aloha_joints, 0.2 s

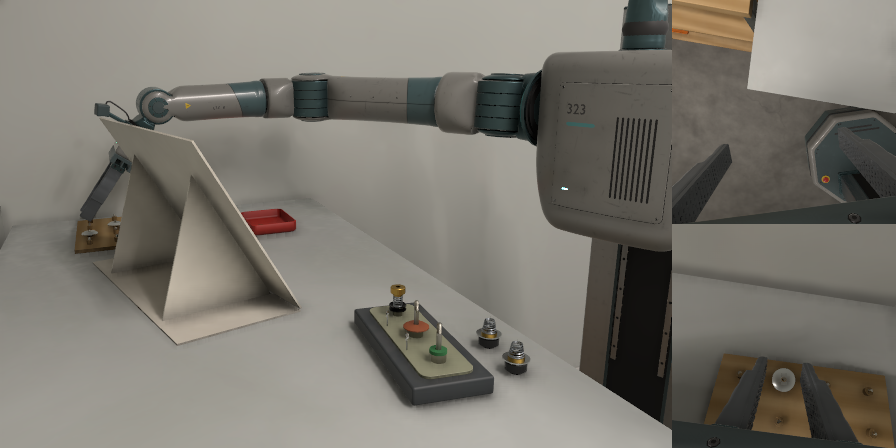R joints 94 73 -96 60 -91 53 5, 691 -799 63, 56 -18 -81, -30 -95 0, 41. L joints -16 129 23 122 124 -74 40, 446 370 198, 0 0 -100, 0 -100 0, 128. Torso joints 557. Base. Camera 1051 489 361, -60 -76 -26, -79 62 -1
[-0.273, 2.254, 0.408, 2.126, 2.170, -1.286, 0.705, 1.00, 1.647, 1.280, -1.680, 1.043, -1.584, 0.920, 0.087, 0.32, 0.557, 0.000, 0.000, 0.000]

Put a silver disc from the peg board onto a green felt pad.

[-0.273, 2.254, 0.408, 2.126, 2.170, -1.286, 0.705, 1.00, 1.628, 1.270, -1.678, 1.014, -1.566, 0.903, 0.063, 0.32, 0.557, 0.000, 0.000, 0.000]
